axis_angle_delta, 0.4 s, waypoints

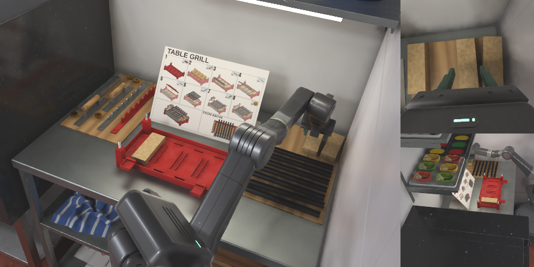R 784 -410 70, 48 -14 -87, -28 -96 0, 60. Base. Camera -440 -106 982, 78 8 -62, 15 -99 6

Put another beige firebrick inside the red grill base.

position: 2.0 -0.6 -3.7; rotation: -0.37 -0.90 -0.24 0.2; gripper: 6.4
base: 0.0 0.0 0.0
